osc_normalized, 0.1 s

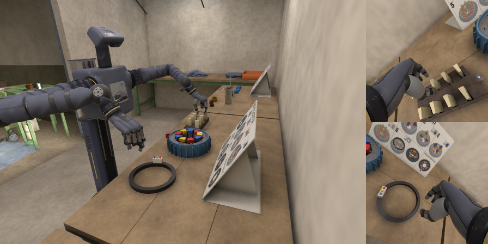R 449 -350 167, 0 0 -100, 100 0 0, 18, tips 15 23 124, 15 70 126, 7 44 74, -10 41 66, -21 39 59. L 508 304 101, 4 0 -100, -100 2 -4, 18, tips 15 -24 124, 15 -70 125, 6 -43 74, -10 -40 66, -22 -39 59. Base. Camera 861 -870 505, -36 86 -36, 93 37 -4

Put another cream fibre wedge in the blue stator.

[0.000, 0.000, 0.000, 0.000, 0.000, 0.000, 0.62, 0.000, 0.000, 0.000, 0.000, 0.000, 0.000, 0.000, 0.000, 0.000, 0.000, 0.000, 0.000, 0.000, 0.000, 0.000, -0.005, -0.001, -0.042, -0.015, 0.013, -0.015, 0.62, 0.000, 0.000, 0.000, 0.000, 0.000, 0.000, 0.000, 0.000, 0.000, 0.000, 0.000, 0.000, 0.000, 0.000, 0.000, 0.000, 0.000, 0.000]
